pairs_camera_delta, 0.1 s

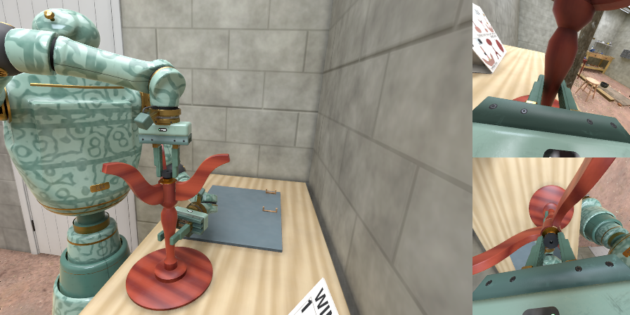R -167 34 589, -4 96 28, -100 -4 0, 27. L -178 208 631, -36 24 -90, -93 -15 34, 27. Base. Camera 505, 4 -96 -27

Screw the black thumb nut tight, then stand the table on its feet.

R: position x=+0 y=+0 z=+1 rotation rx=+0.0 ry=+0.1 rz=+0.0 grip=-6 | L: position x=+0 y=+1 z=+0 rotation rx=+0.0 ry=+0.0 rz=-0.1 grip=-27 | base forward=+0 left=+0 turn_left=+0.0
